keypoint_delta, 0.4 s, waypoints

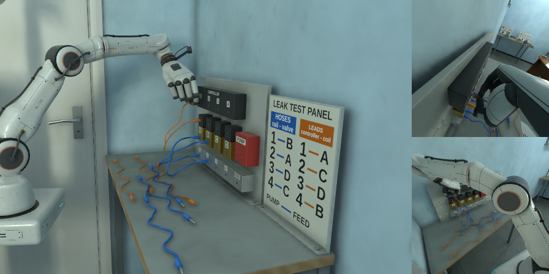R -46 175 1419, 30 95 11, 37 -1 -93, 0, tips 24 54 155, 27 77 157, 9 64 89, -14 61 80, -32 60 72. Base. Camera 436, 0 21 98, 100 -2 0

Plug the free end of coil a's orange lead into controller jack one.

R507500503t504527484i505474482m500500500r500500500l501500500 B500500500
